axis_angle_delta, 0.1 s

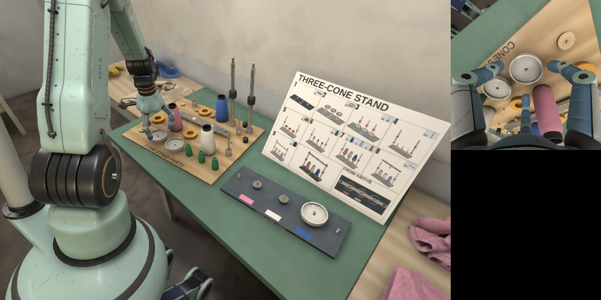R 331 224 840, 0 0 -100, 94 34 0, 81, tips 0 -49 147, 42 24 146, -42 24 146. Base. Camera -157 -409 1397, 62 42 -66, 55 -84 -1

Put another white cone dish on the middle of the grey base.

position: 0.1 0.0 -0.2; rotation: 0.82 -0.50 0.28 0.4; gripper: 8.2; thumb: 0.0 -0.1 0.0; index: 0.0 0.0 0.0; middle: -0.1 0.0 0.0
base: 0.0 0.0 0.0
